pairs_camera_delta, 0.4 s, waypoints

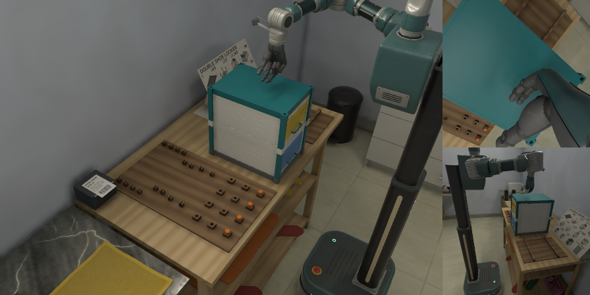R 164 -270 1590, -40 91 0, 40 17 90, 60, tips 15 -12 123, 22 62 126, 4 65 126, -10 37 59, -21 37 54. Base. Camera 2010, 0 -77 -64

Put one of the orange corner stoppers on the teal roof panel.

position x=+0 y=+0 z=+0 rotation rx=+0.0 ry=+0.3 rz=+0.4 thumb thumb_x=+0 thumb_y=+0 thumb_z=+0 index index_x=+0 index_y=+0 index_z=+0 middle middle_x=+0 middle_y=+0 middle_z=+0 ring ring_x=+0 ring_y=+0 ring_z=+0 little little_x=+1 little_y=+0 little_z=+0 | base forward=-18 left=+111 turn_left=+0.1
